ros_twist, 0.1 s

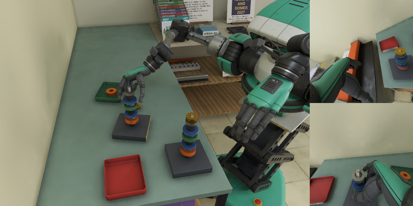R 637 -266 162, 47 41 -78, 67 -74 1, 47, tips 15 4 125, 15 89 126, 6 43 74, -10 40 66, -21 39 59. L 530 172 281, 0 0 -100, -100 0 0, 96, tips 15 12 123, 21 -106 124, 4 -106 125, -13 -107 122, -28 -104 102. Base. Camera 1006 396 691, -48 -65 -59, -80 60 -1

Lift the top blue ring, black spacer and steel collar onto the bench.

right_twist: {linear: {x: 0.000, y: 0.000, z: 0.000}, angular: {x: 0.00, y: 0.00, z: 0.00}}
right_gripper: {position: 0.042}
right_thumb: {thumb_x: 0.000, thumb_y: 0.050, thumb_z: 0.000}
right_index: {index_x: 0.000, index_y: -0.050, index_z: 0.000}
right_middle: {middle_x: 0.000, middle_y: 0.000, middle_z: 0.000}
right_ring: {ring_x: 0.000, ring_y: 0.000, ring_z: 0.000}
right_little: {little_x: 0.000, little_y: 0.000, little_z: 0.000}
left_twist: {linear: {x: 0.000, y: 0.000, z: 0.000}, angular: {x: 0.00, y: 0.00, z: 0.00}}
left_gripper: {position: 0.096}
left_thumb: {thumb_x: 0.000, thumb_y: 0.000, thumb_z: 0.000}
left_index: {index_x: 0.000, index_y: 0.000, index_z: 0.000}
left_middle: {middle_x: 0.000, middle_y: 0.000, middle_z: 0.000}
left_ring: {ring_x: 0.000, ring_y: 0.000, ring_z: 0.000}
left_little: {little_x: 0.000, little_y: 0.000, little_z: 0.000}
cmd_vel: {linear: {x: 0.000, y: 0.000}, angular: {z: 0.00}}
